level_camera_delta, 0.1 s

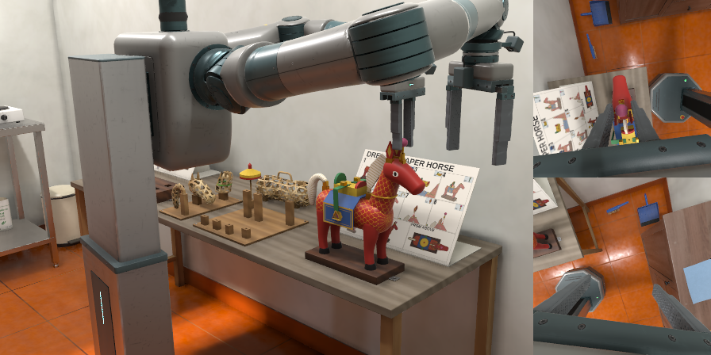R 386 254 1086, 0 100 0, 31 0 -95, 128. L 339 320 1477, 2 100 -2, -74 0 -67, 37. Base. Camera 1427, -1 26 97, 100 4 0

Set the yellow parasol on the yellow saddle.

R500500500500500500500 L500484501500500500500 B500500500
